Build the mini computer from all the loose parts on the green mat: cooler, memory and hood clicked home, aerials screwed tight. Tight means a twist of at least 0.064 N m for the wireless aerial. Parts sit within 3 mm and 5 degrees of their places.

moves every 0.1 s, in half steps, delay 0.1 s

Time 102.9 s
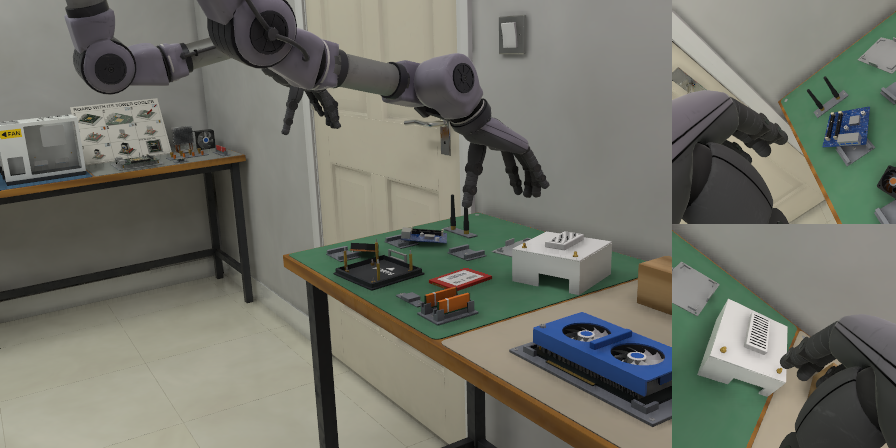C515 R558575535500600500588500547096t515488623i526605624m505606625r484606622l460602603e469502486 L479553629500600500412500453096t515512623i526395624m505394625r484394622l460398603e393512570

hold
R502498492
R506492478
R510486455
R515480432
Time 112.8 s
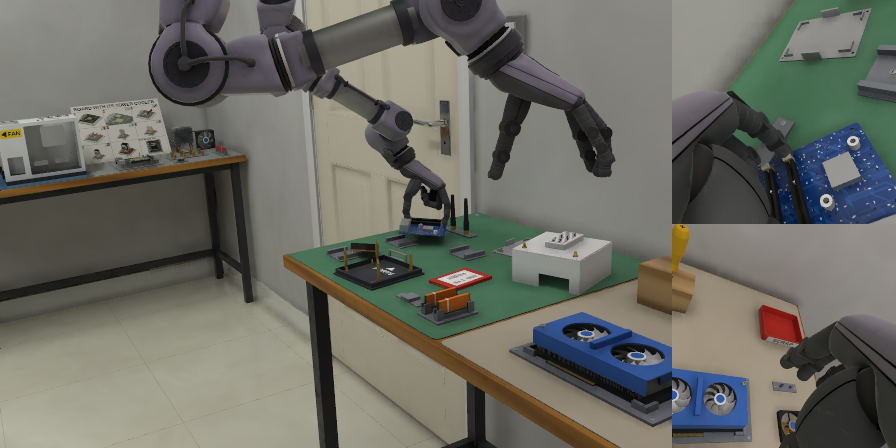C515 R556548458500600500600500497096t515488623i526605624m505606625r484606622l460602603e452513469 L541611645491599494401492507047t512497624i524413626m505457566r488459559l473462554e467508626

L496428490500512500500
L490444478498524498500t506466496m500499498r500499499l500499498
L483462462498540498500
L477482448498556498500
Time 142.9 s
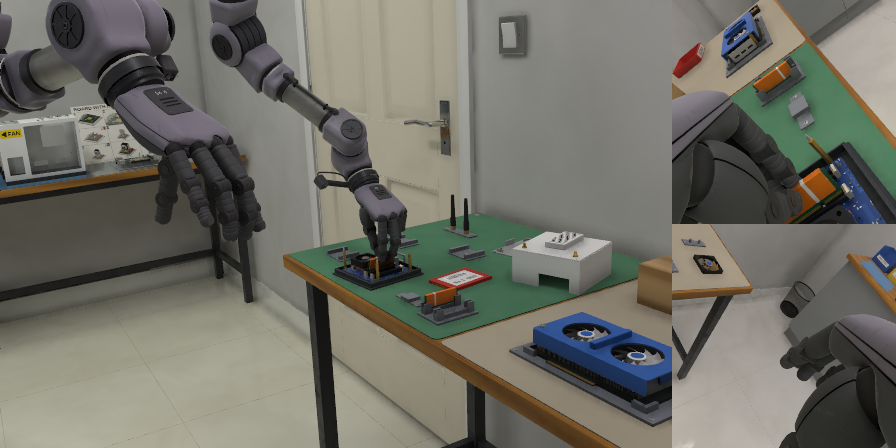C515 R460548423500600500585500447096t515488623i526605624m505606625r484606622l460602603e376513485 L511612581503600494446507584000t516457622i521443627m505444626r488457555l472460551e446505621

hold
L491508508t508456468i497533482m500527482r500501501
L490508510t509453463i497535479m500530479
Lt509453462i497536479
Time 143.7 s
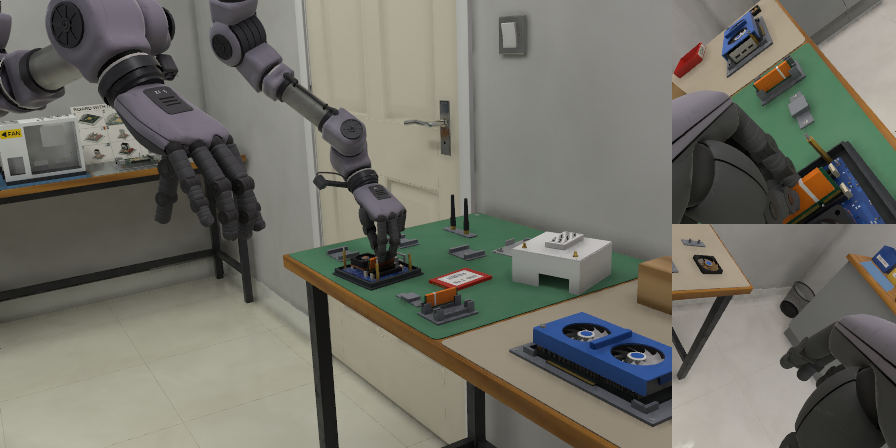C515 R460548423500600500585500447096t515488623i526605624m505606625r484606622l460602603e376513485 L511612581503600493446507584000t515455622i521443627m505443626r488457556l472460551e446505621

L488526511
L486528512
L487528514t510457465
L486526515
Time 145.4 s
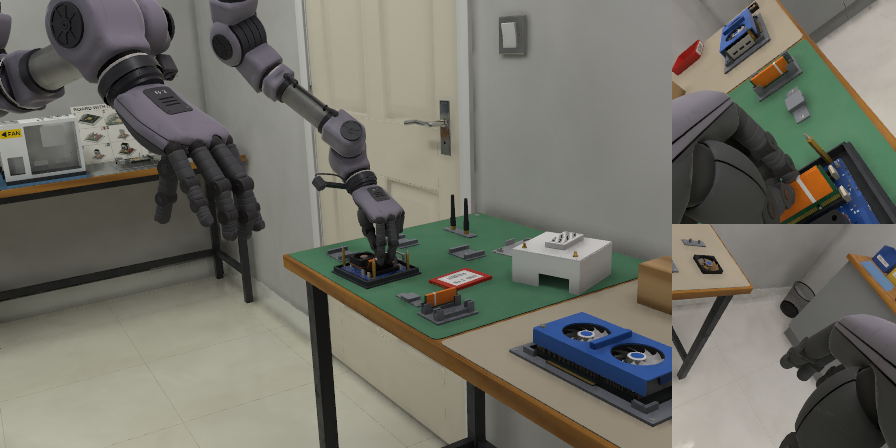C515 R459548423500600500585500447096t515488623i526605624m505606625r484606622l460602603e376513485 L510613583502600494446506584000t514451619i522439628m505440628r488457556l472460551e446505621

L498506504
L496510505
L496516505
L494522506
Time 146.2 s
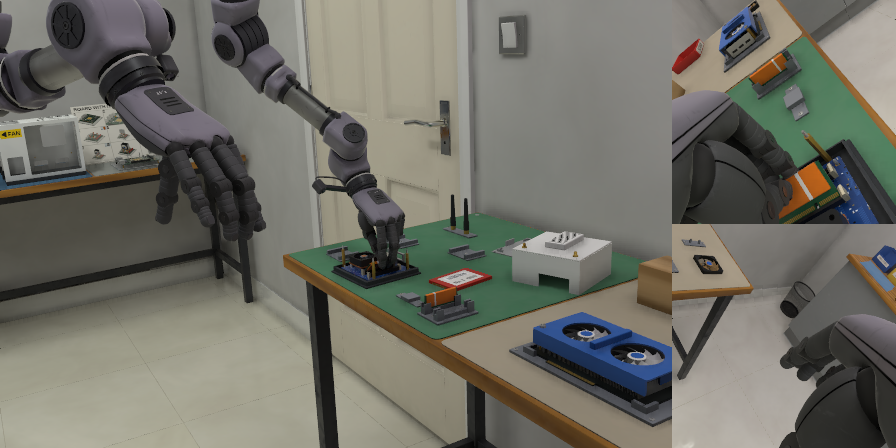C515 R460549423500600500585500447096t515488623i526605624m505606625r484606622l460602603e376513485 L510615583503600494446507584000t514447617i522434628m505437629r488457556l472460551e447506620

L488530507t510465472i496546477m500539474
L490526506
L491516505
L492508502
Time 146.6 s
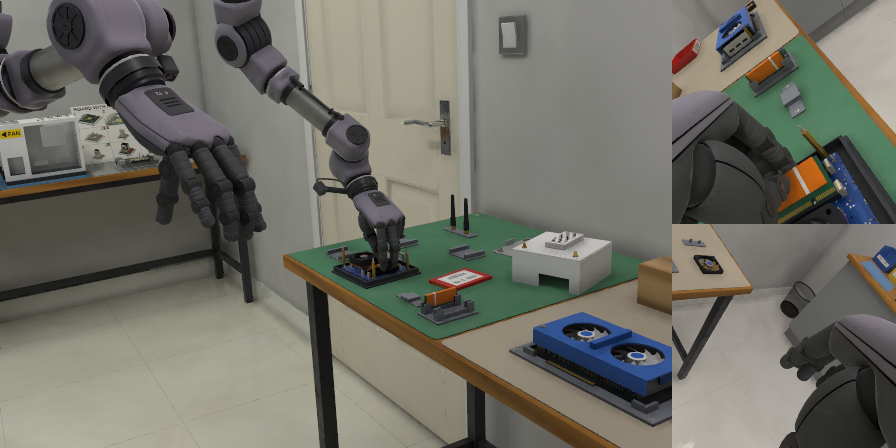C515 R460549424500600500585500447096t515488623i526605624m505606625r484606622l460602603e376513485 L510616583502600493446506584000t514444616i522430629m505432630r488457556l472460551e449506620

L495500503
L497498502
L496502500
Lt510463469i496544478m500537475
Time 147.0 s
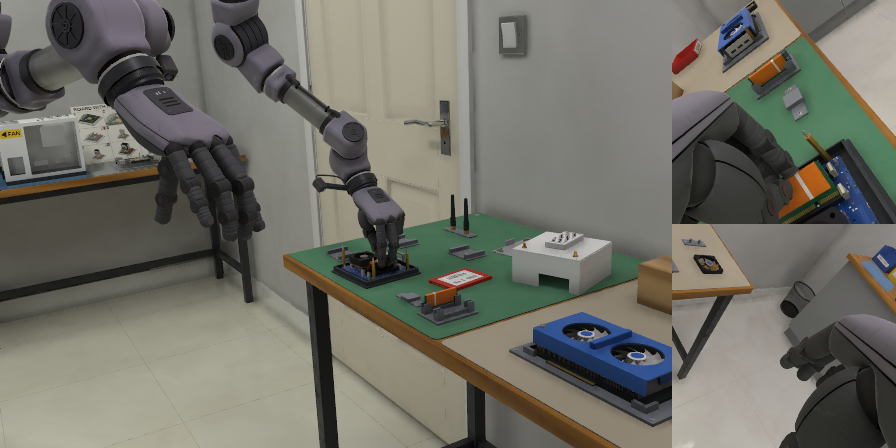C515 R459548423500600500585500447096t515488623i526605624m505606625r484606622l460602603e376513485 L510614583502600494446506584000t514447618i522435628m505437629r488457556l472460551e447505621

L497506502
hold
hold
L496506505
L494508506
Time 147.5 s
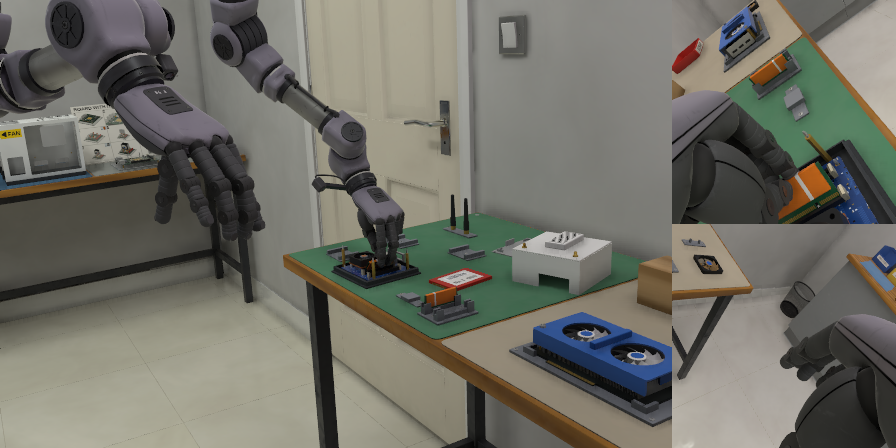C515 R459548423500600500585500447096t515488623i526605624m505606625r484606622l460602603e376513485 L510614583502600494445506584000t513448618i522436628m505438629r488457556l472460551e447505621

L494508506
hold
L494510506
L492516507t511462468m500537476
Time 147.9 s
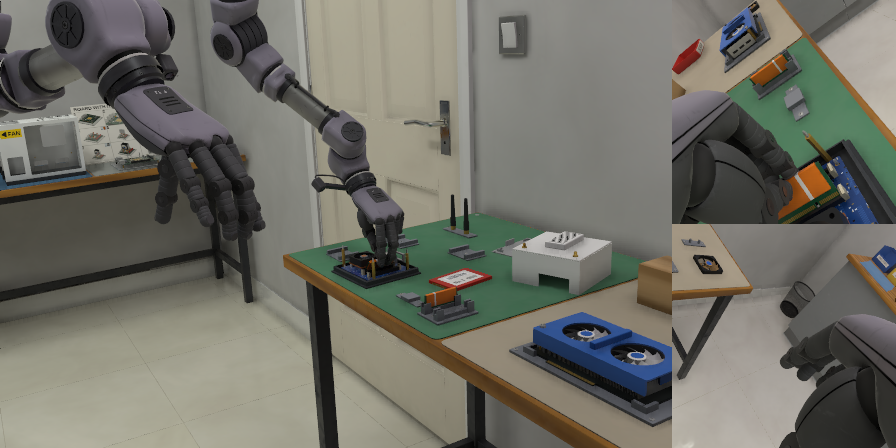C515 R460548423500600500585500447096t515488623i526605624m505606625r484606622l460602603e376513485 L510614583502600494445507584000t513447618i522436628m505438629r488457556l472460551e447505621

L492522507
L491528508t510463469i496544477m500538475
L489534509
L489538509
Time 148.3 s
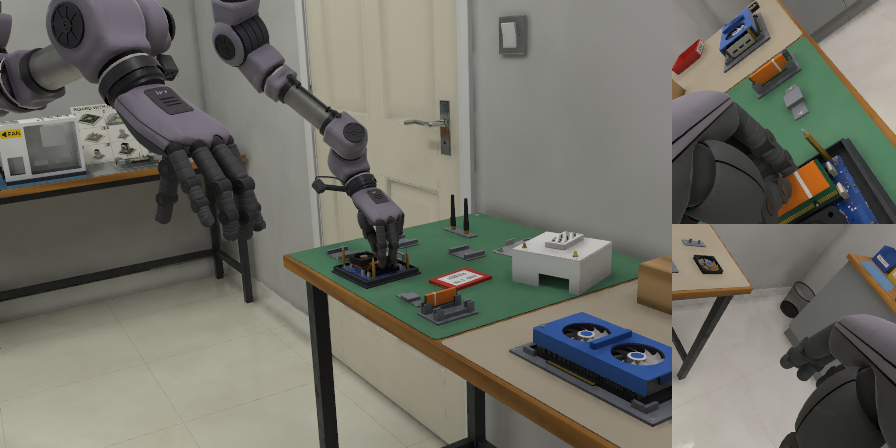C515 R460548423500600500585500447096t515488623i526605624m505606625r484606622l460602603e376513485 L510615583503600493446507584000t514445617i522433628m505436629r488457556l472460551e447505621

L486540508t510467472
L486538508
L496502498500500500500
Lt509469474m500543474
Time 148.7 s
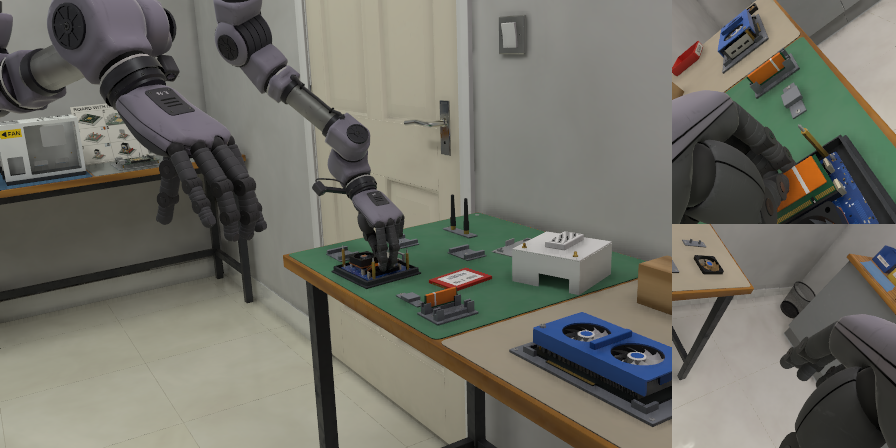C515 R460549424500600500585500447096t515488623i526605624m505606625r484606622l460602603e376513485 L510615583503600493447508584000t514443616i522430629m505433629r488457556l472460551e449506620

L497508499
Lt510465470
hold
L497508499
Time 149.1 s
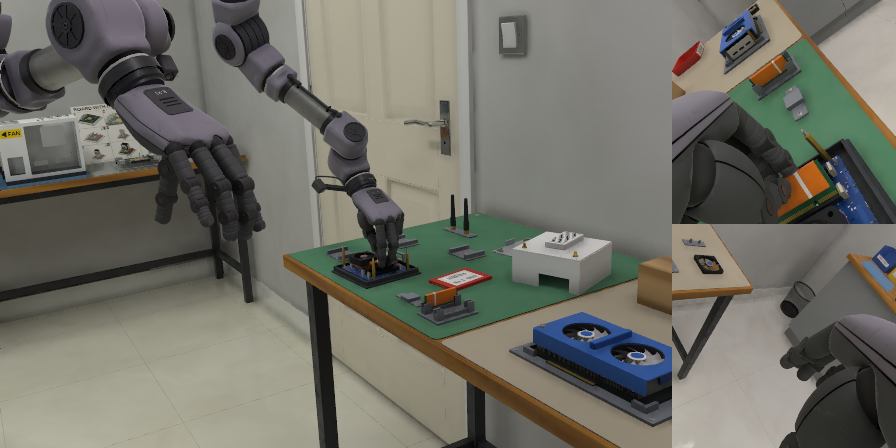C515 R460548424500600500585500447096t515488623i526605624m505606625r484606622l460602603e376513485 L510614583503600493446508584000t513446617i522434628m505436629r488457556l472460551e448505621

hold
L497506499
L497504499
L497504499t510467473i496543479m500537476
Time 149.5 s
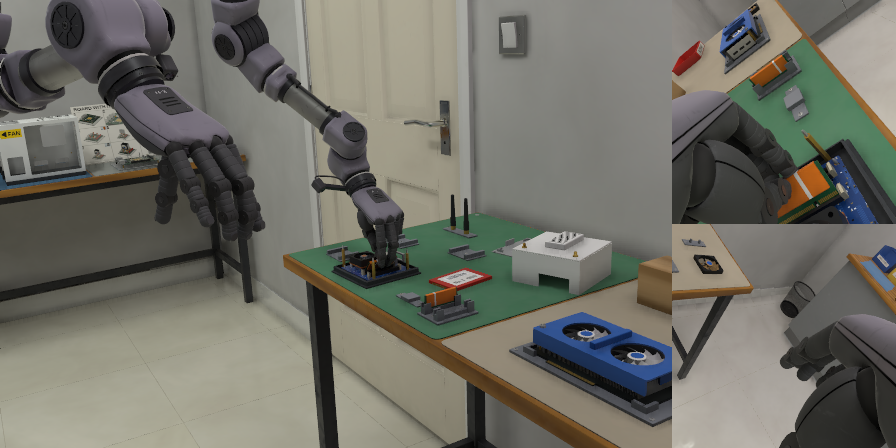C515 R459548424500600500585500447096t515488623i526605624m505606625r484606622l460602603e376513485 L510614583503600493446507584000t513446618i522435628m505437629r488457556l472460551e447505621

L496502500t508471479i497539483m500533480r500499499
Lt507475483i497536485m500530482
L495500503t507477485i497532487m500528484
L493500504t506478487i497530488m500526486
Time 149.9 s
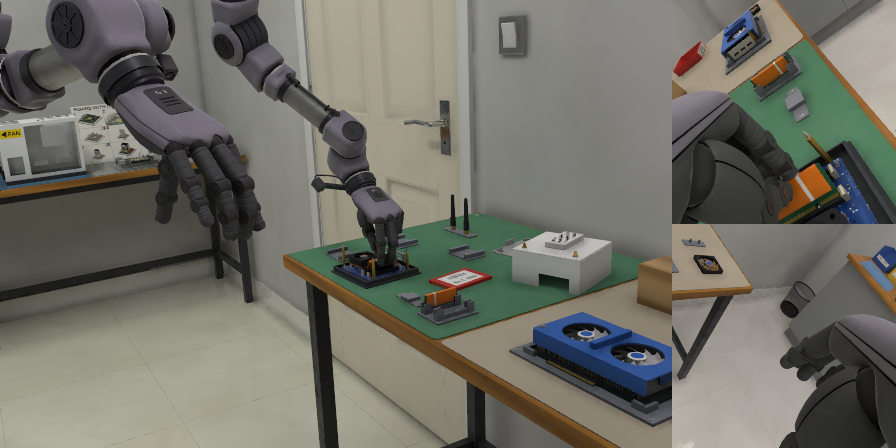C515 R460548423500600500585500447096t515488623i526605624m505606625r484606622l460602603e376513485 L510613583503600493446508584000t513448619i522437628m505438629r488457555l472460551e447505621

L495502503t506479488i498528489m500524487
Lt506480489i498527490
Li498526490m500523488
Lt505481489m500522488
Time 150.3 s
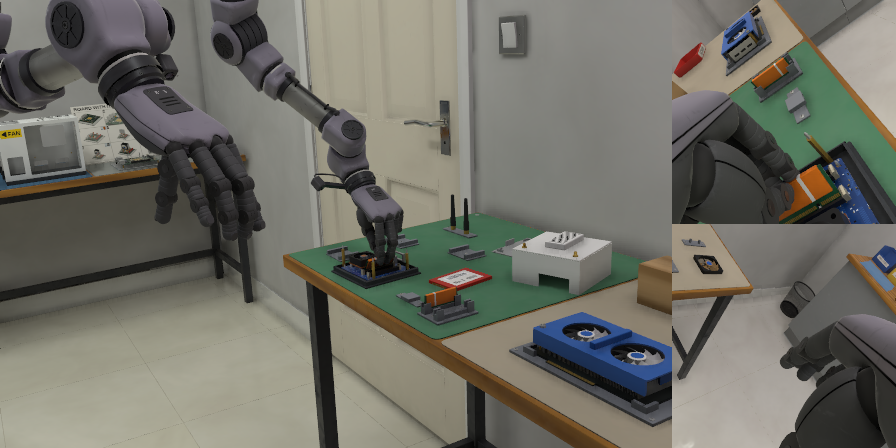C515 R460548423500600500585500447096t515488623i526605624m505606625r484606622l460602603e376513485 L509613583503600493446508584000t513449619i522437628m505439629r488457555l472460551e447505622

L495504503t505481490i498525491
hold
hold
L494502506
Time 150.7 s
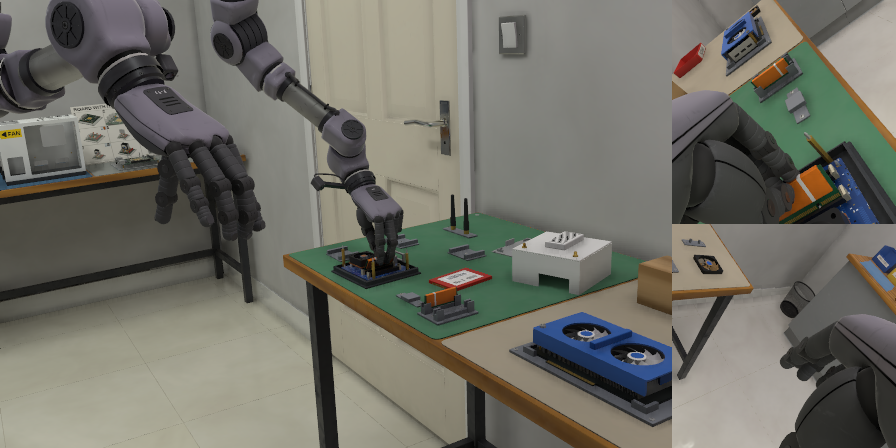C515 R460548423500600500585500447096t515488623i526605624m505606625r484606622l460602603e376513485 L509613583503600493446508584000t513450620i522438628m505439629r488457555l472460551e447505622

L493502508i498524491m500521489
L492500509
L492500509
hold
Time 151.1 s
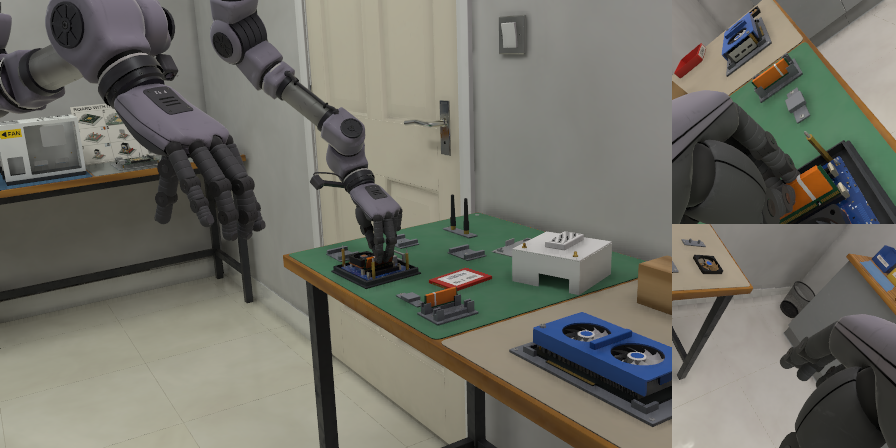C515 R460548423500600500585500447096t515488623i526605624m505606625r484606622l460602603e376513485 L509612584503600492446508584000t513451620i522439628m505439629r488457555l472460551e446504623

hold
Lt505479488i498522492
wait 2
Lt503485492i499516495m500514493
Lt501495498i500505499m500504498
Lt500501500i500499500m500499500
hold
Lt500501500
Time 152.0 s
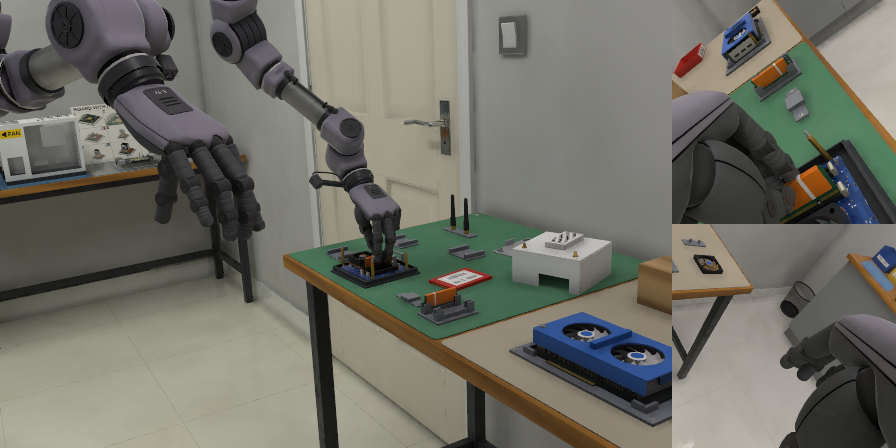C515 R459548423500600500585500447096t515488623i526605624m505606625r484606622l460602603e376513485 L508612585503600493446508584000t513451620i522437628m505437629r488457555l472460551e446504624

Lt500501500i500501499m500501499
L500502500
hold
hold
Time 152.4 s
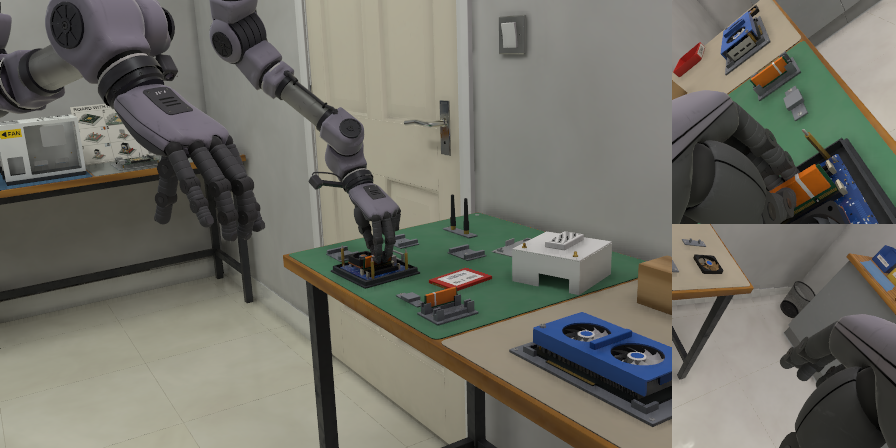C515 R459548423500600500585500447096t515488623i526605624m505606625r484606622l460602603e376513485 L508613585503600493446508584002t513453620i522436627m505436629r488457555l472460551e446504624

hold
Li500501500
hold
hold
Lt500503501i500497500m500497500
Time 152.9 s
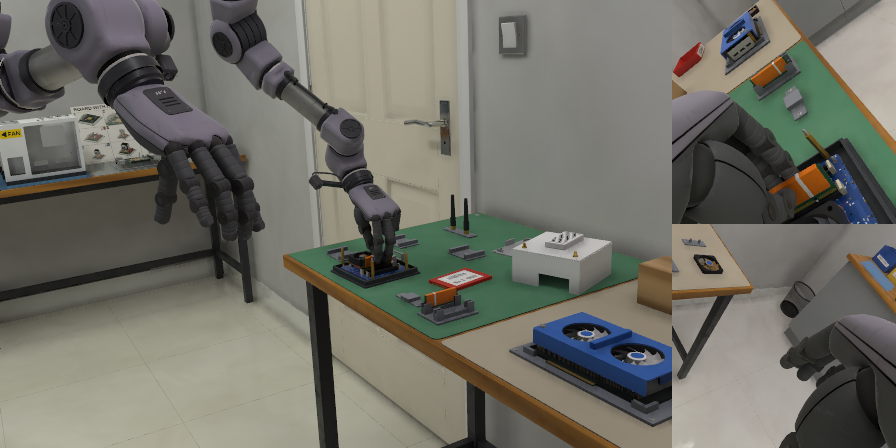C515 R459548423500600500585500447096t515488623i526605624m505606625r484606622l460602603e376513485 L508613585503600493446508584002t513454620i522436627m505436628r488457555l472460551e446504624

Lt500504501m500496500
Li500497500
Lt501505501i500500499m500501499r500502503l500501503
Lt501506502i500503499m500504498r500503506l500501504
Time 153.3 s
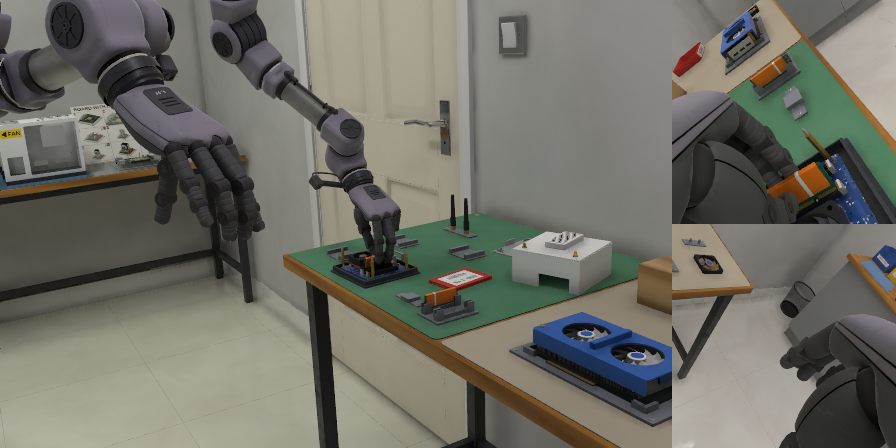C515 R459548423500600500585500447096t515488623i526605624m505606625r484606622l460602603e376513485 L508613585503600493446507584009t513457621i522433627m505433628r488457555l472460551e446504623

Lt501506502i500505499m500505498r500502507l500501505
Lr500501505l500501504
Lm500502499
hold
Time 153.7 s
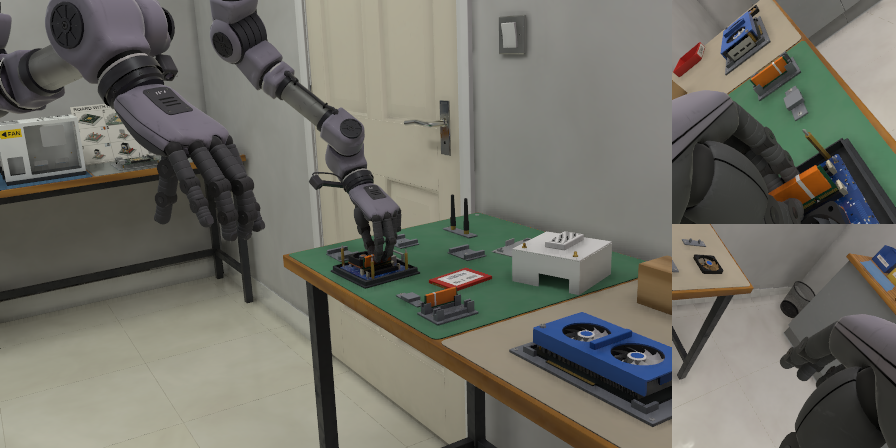C515 R459548423500600500585500447096t515488623i526605624m505606625r484606622l460602603e376513485 L508613585503600493446508584009t514462623i522438626m505438626r489459562l473462556e446504623

Lt501503501
hold
hold
L498500501503500501500
L498498501505502502500t500503501
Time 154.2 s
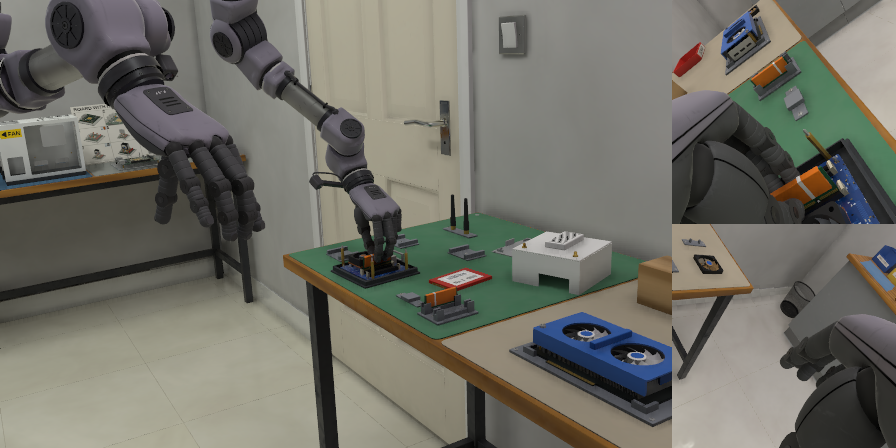C515 R459548423500600500585500447096t515488623i526605624m505606625r484606622l460602603e376513485 L508613585503600493446508584009t515462623i522438626m505438626r489459563l473462557e446504623

L500498500506504503500t500504501
L502496499508504502500
L503496501508504502500
L500498500505502502500t500503501i500505499m500503499r500500503l500501503
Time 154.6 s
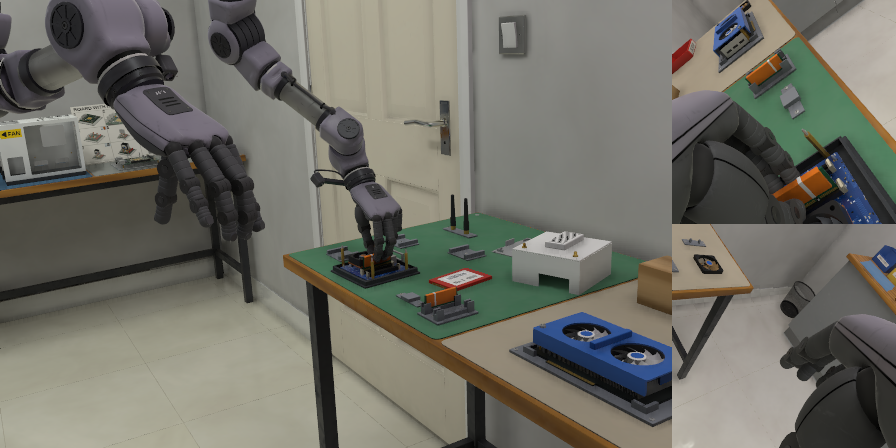C515 R459548423500600500585500447096t515488623i526605624m505606625r484606622l460602603e376513485 L509612585501600497448503585011t515464624i522438626m505438626r489459563l473462557e445504622

L502498499503502501500t500497500i499508499m500506499
Lt500496500i499508499l500500502
Lt500495500i499506500m500505500
Lt500501500i500501500m500504500
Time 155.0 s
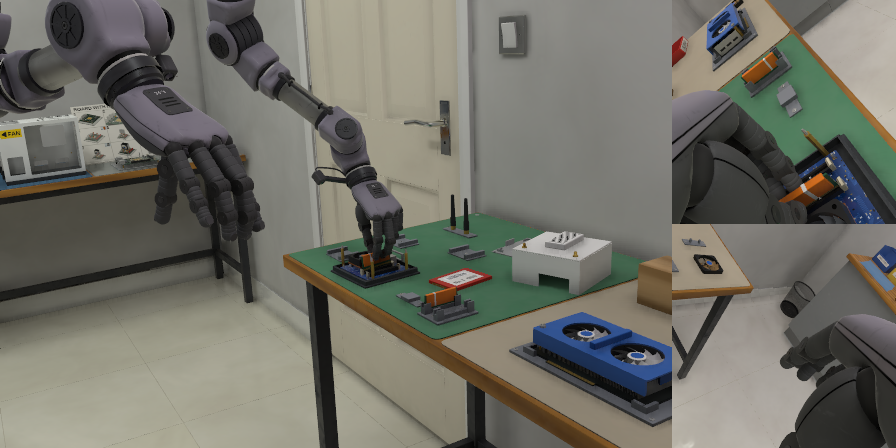C515 R459548423500600500585500447096t515488623i526605624m505606625r484606622l460602603e376513485 L509612585500600500450500586005t515464624i521445626m505443625r489460566l473463559e445505622

Lm500505500
Lt501493498i500506498m500502499
Lt502478492i499512496m500507496r500500498l500500498
Lt504466484i499518492m500512492r500500497
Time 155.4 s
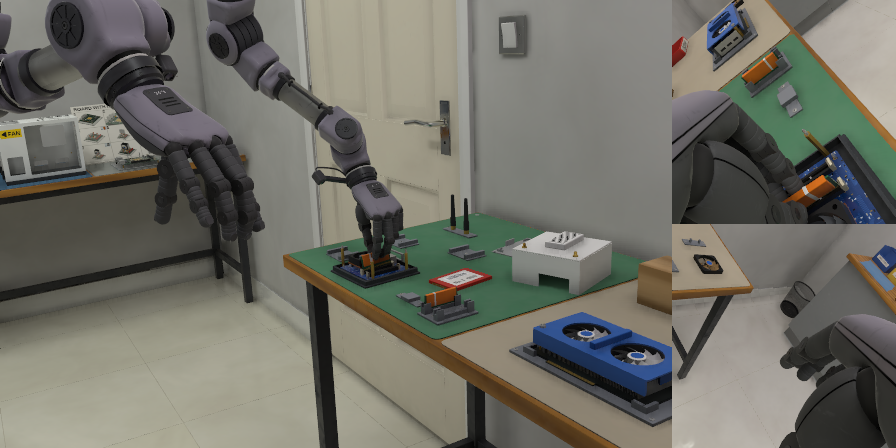C515 R459549423500600500585500447096t515488623i526605624m505606625r484606622l460602603e376513485 L509612585500600500450500586004t515465625i521446626m505447625r489459566l473462559e445505622

Lt505464482i498520491m500515491l500500497
Li498521490r500500497
Lt506464480i498522489m500516490r500500497l500500498
L498504501t506463478i498523488m500517489l500500498
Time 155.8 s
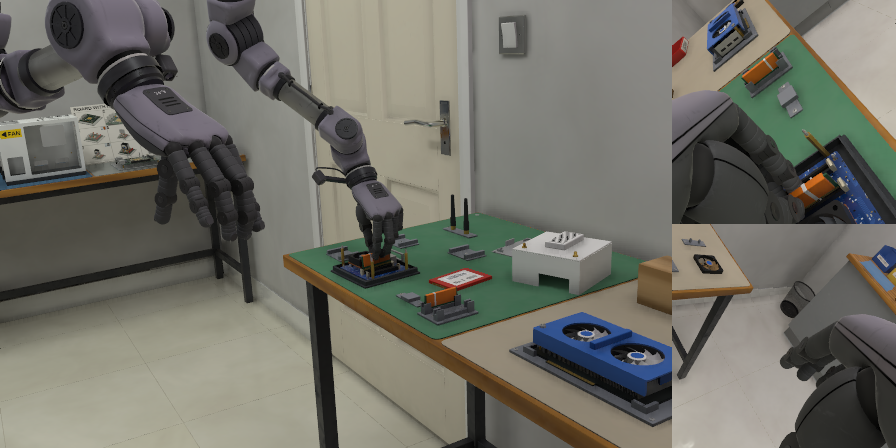C515 R459548423500600500585500447096t515488623i526605624m505606625r484606622l460602603e376513485 L509612585500600500449500586000t515461624i521447626m505447625r489459563l473462556e445505622

L498506501t506462478i498524488r500500497l500500498
L498508501l500500498
L498510501
Lm500517490r500499498l500499498
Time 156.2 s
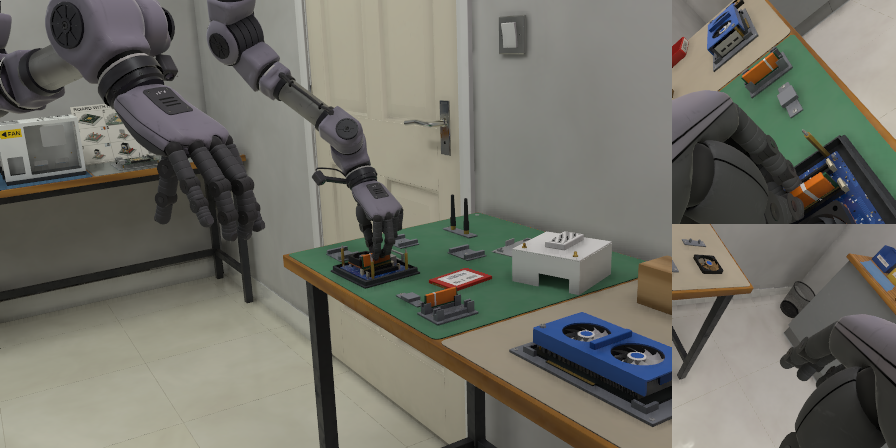C515 R459548423500600500585500447096t515488623i526605624m505606625r484606622l460602603e376513485 L509612585500600500449500586000t515461624i521447626m505447624r488459559l473462554e445505622

hold
hold
L499510503t506463479r500499499l500499499
L498512504
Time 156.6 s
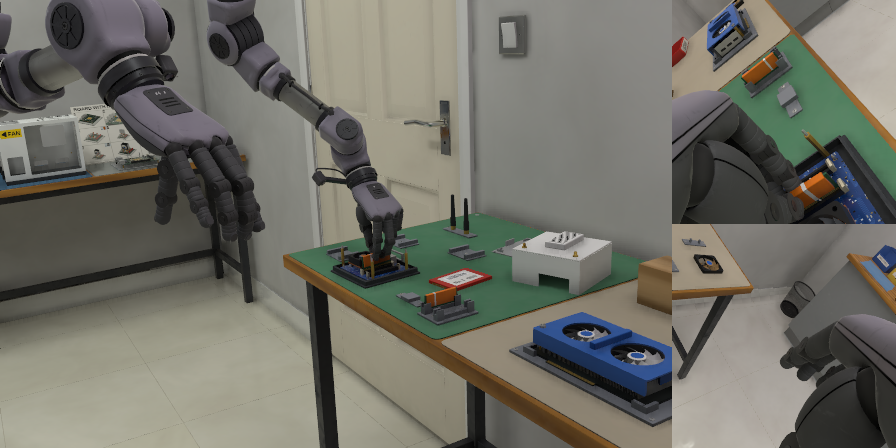C515 R459549424500600500585500447096t515488623i526605624m505606625r484606622l460602603e376513485 L509612585500600500449500586000t515461624i521447626m505447624r488458557l473461552e445505621

L498514504
L498514504
L498514504
hold
hold
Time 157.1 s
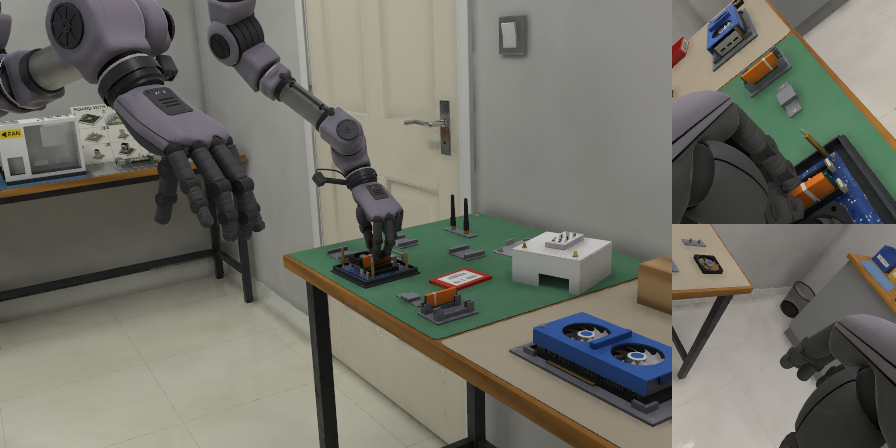C515 R459549424500600500585500447096t515488623i526605624m505606625r484606622l460602603e376513485 L509612585500600500449500586000t515461624i521447626m505447624r488458556l472461552e445505621

L498516504t507459475i498525487m500519488r500499499l500499499
Lt507459474
L497518506
L497518506t507459474
hold
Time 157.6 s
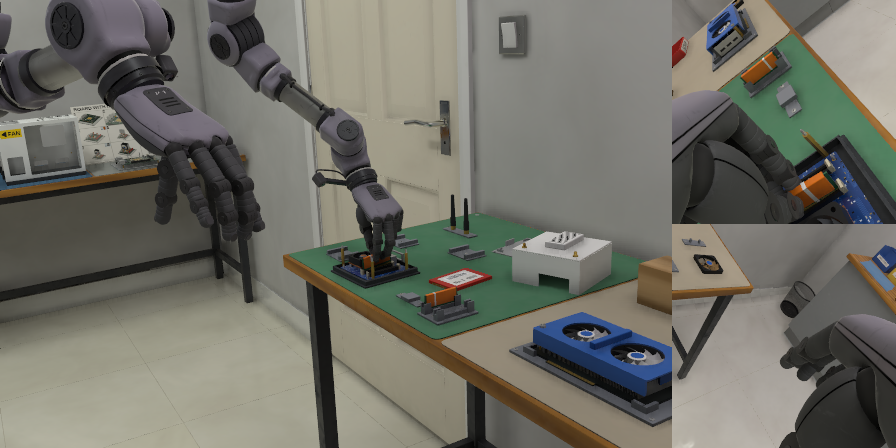C515 R459549423500600500585500447096t515488623i526605624m505606625r484606622l460602603e376513485 L509613585500600500450501586000t515460623i521447626m505447624r488457556l472460551e445505621

hold
hold
L493514504
L493516504
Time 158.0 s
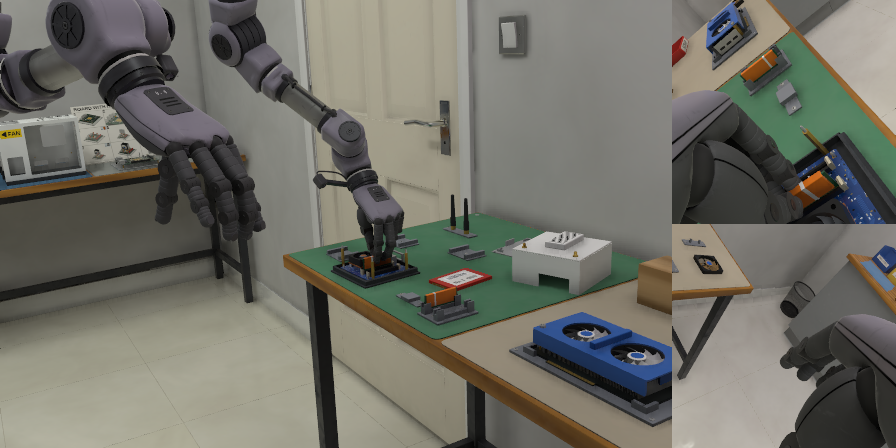C515 R460548423500600500585500447096t515488623i526605624m505606625r484606622l460602603e376513485 L509613585500600499449501586000t514460623i521446626m505446624r488457556l472460551e446505621

hold
hold
L495512503
L495508503
L497506502
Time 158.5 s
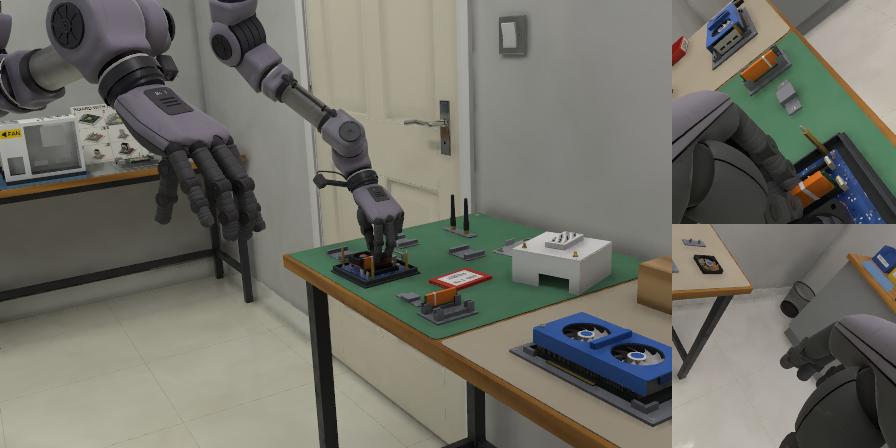C515 R460549424500600500585500447096t515488623i526605624m505606625r484606622l460602603e376513485 L509613585500600499449501586000t514460623i521446626m505446624r488457556l472460551e446505621

L498502501
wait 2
Lt505467483i498520491m500516491
Lt502488496i499507498m500506498
Lt500501500i500499500m500499500
hold
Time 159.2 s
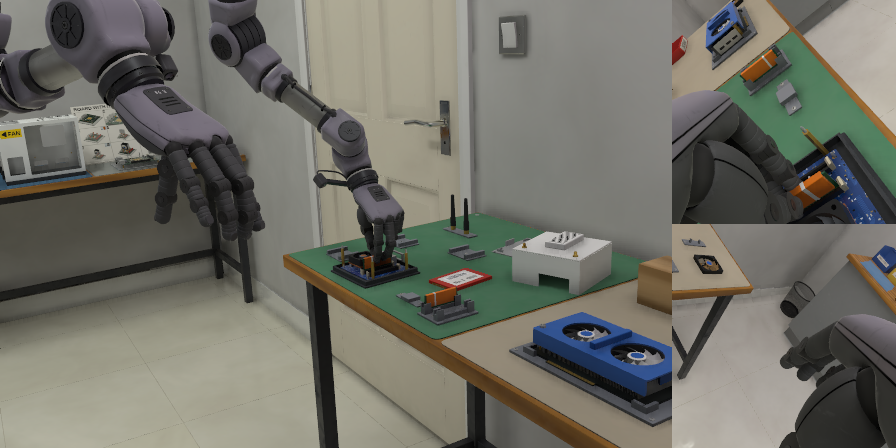C515 R459548423500600500585500447096t515488623i526605624m505606625r484606622l460602603e376513485 L509613585500600500449500586000t514460623i521446626m505446625r488457556l472460551e446505621

Lt500500499
Lt500501499i500500499m500500499
Lt500503500i500498500m500498500
Li500497499m500497499
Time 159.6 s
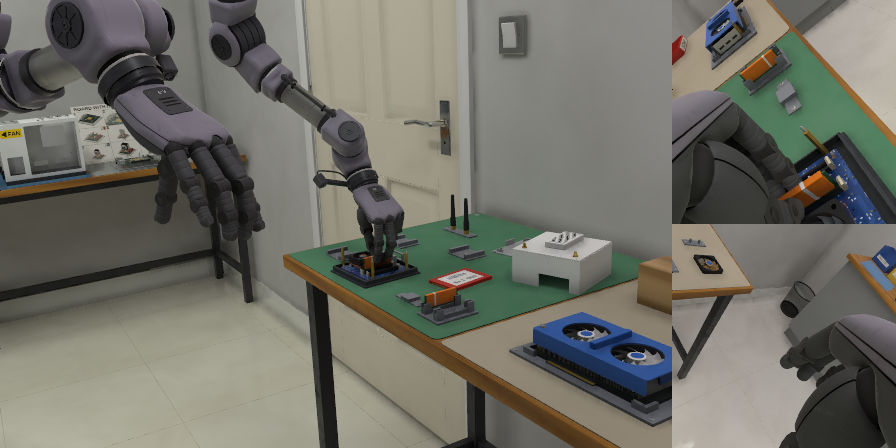C515 R459548423500600500585500447096t515488623i526605624m505606625r484606622l460602603e376513485 L509613585500600500449500586003t515462623i521444626m505444625r488457556l472460551e446505621

Lt500504501m500497500
L498496501i500499500m500499500
L498488501m500501500
L498478501t499504500m500502500
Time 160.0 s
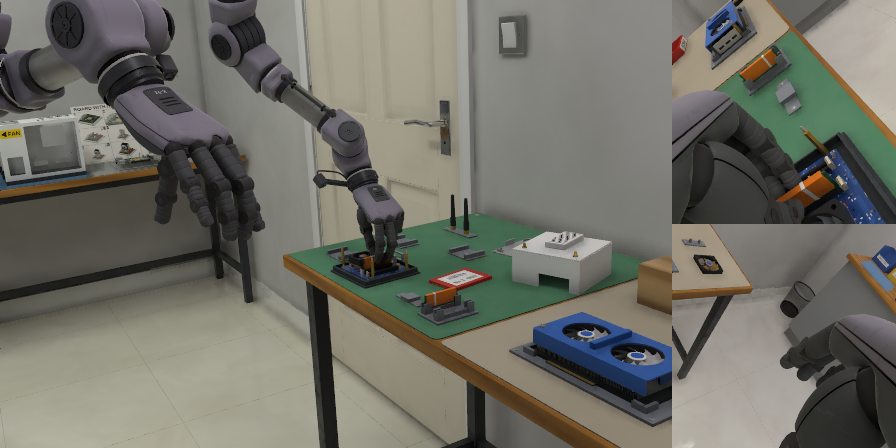C515 R459548423500600500585500447096t515488623i526605624m505606625r484606622l460602603e376513485 L509613585500600500449500586007t515463623i521441625m505441625r488457556l472460551e446505621

L500468500t499502500
L502470499t500499500i500499500r500501502l500501502
L500480500t501498501m500500501r500501505l500501504
L500490500m500499501r500501505l500501505
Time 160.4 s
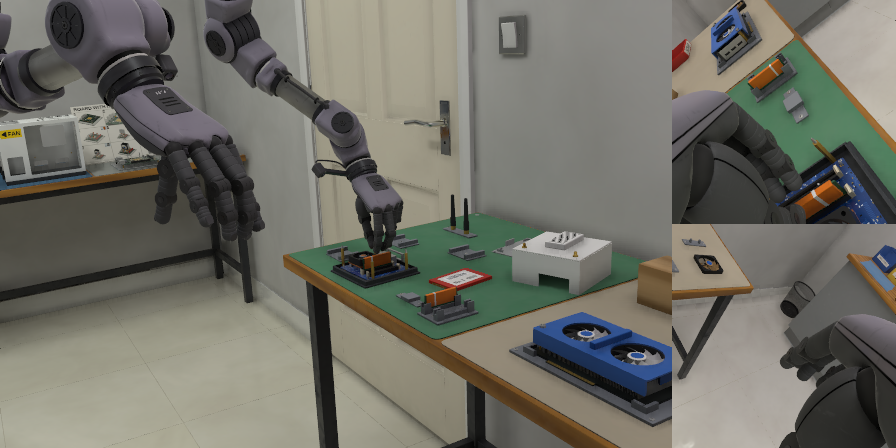C515 R459548424500600500585500447096t515488623i526605624m505606625r484606622l460602603e376513485 L509607585500600500450500586009t514466623i521441626m505443625r488457556l472460551e443503624

Li500500499r500501505l500501505
Li500501499r500501505l500501504
Lr500501504l500501503
L502500499t500502500i500498500m500498500r500501503l500501502
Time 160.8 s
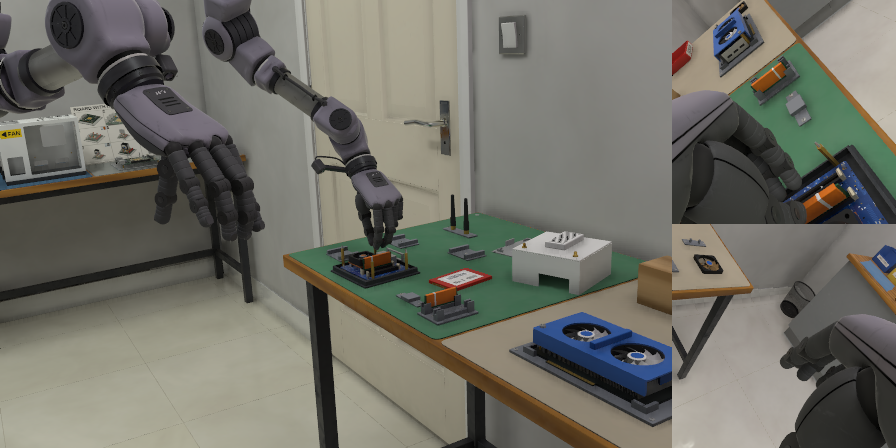C515 R459548423500600500585500447096t515488623i526605624m505606625r484606622l460602603e376513485 L509606585500600500450500586008t515465624i522441625m505442626r488458562l473461556e442502625

L503494494t500504500i500496500m500496500r500501502
L506490487
L514488472
L523488450500502500500
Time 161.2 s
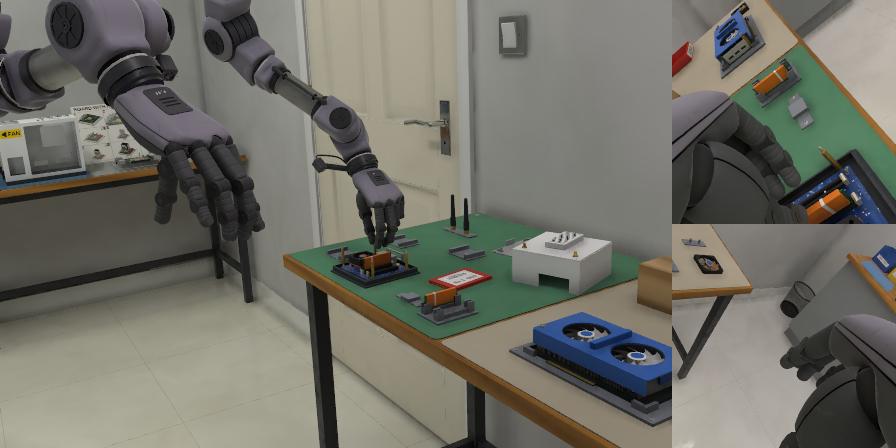C515 R459548424500600500585500447096t515488623i526605624m505606625r484606622l460602603e376513485 L510605584500600500450500586014t515467624i522438625m505439626r489460566l473462559e442503625

L535490427
L545494410500502500500
L548500399500504500500
L549504396500504500500
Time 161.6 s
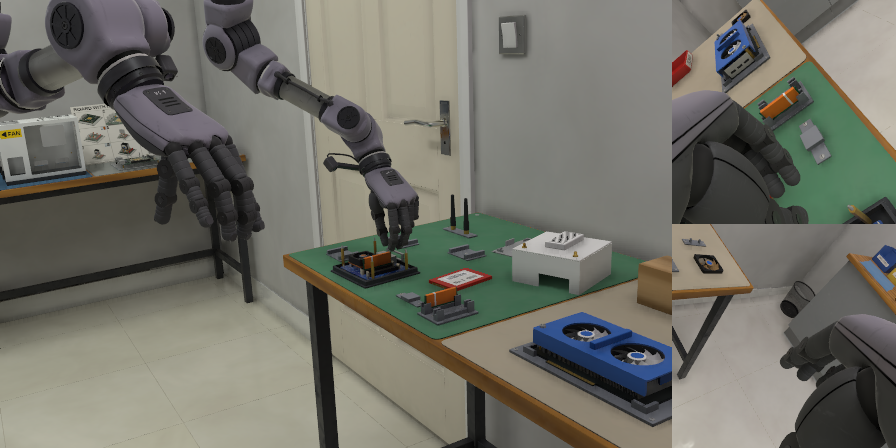C515 R459549424500600500585500447096t515488623i526605624m505606625r484606622l460602603e376513485 L516603570500600500451500587016t515468624i522437625m505438626r489460566l473462559e444508614

L548508399500504500500
L549508401
L546506407500502500500
L536506422500502500500
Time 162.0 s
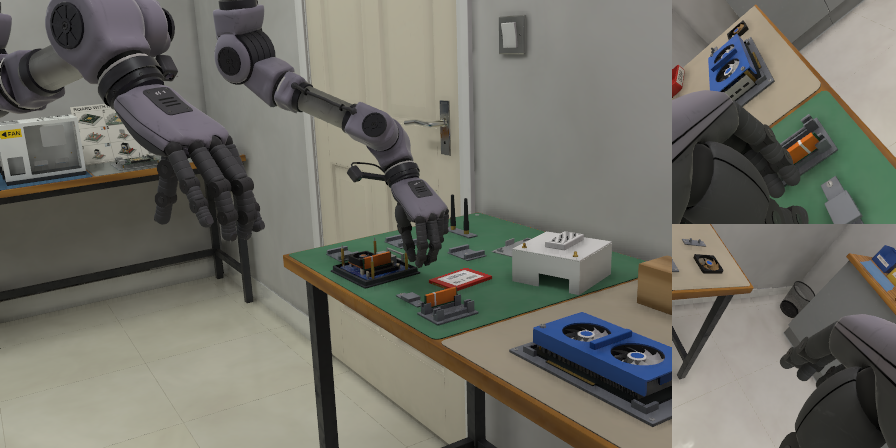C515 R459549424500600500585500447096t515488623i526605624m505606625r484606622l460602603e376513485 L527604547500600500453500588016t515468624i522437625m505438626r489460566l473462559e453514594

L525506447500502500500
L519504464500502500500
L509500483
hold
